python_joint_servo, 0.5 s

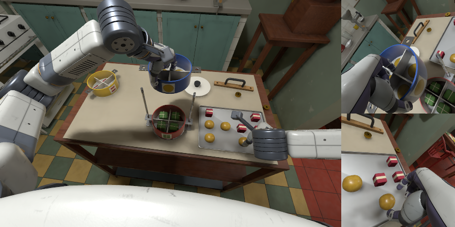R joints 89 58 -124 141 29 -94 138, 395 -265 76, 10 4 -99, 72 -69 4, 31, tips 15 15 124, 15 79 126, 6 44 74, -10 41 66, -22 39 60. L joints 67 37 -53 125 59 -92 42, 484 76 268, 2 0 -100, -86 52 -2, 48, tips 16 -4 125, 15 -89 126, 6 -45 63, -10 -42 56, -22 -42 51. Torso joints 743. Base. Head 7 56. Camera 121 9 603, 56 7 -83, 13 -99 0
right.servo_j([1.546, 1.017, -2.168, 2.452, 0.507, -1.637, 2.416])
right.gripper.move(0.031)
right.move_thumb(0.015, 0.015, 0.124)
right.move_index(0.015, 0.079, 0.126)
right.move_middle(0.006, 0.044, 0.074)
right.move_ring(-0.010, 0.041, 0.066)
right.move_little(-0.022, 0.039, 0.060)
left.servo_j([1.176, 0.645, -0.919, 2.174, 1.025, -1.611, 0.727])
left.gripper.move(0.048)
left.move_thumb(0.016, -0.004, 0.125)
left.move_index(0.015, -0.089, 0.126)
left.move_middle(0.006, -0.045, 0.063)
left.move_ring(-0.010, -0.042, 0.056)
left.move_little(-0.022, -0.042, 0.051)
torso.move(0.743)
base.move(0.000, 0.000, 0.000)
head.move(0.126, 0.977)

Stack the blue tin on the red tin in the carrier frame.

right.move_little(-0.021, 0.039, 0.060)
left.servo_j([1.097, 0.695, -0.929, 2.386, 1.002, -1.637, 0.832])
left.gripper.move(0.033)
left.move_thumb(0.017, -0.020, 0.125)
left.move_index(0.016, -0.072, 0.126)
left.move_middle(0.006, -0.044, 0.064)
left.move_ring(-0.011, -0.042, 0.056)
left.move_little(-0.021, -0.041, 0.052)
head.move(0.129, 0.976)
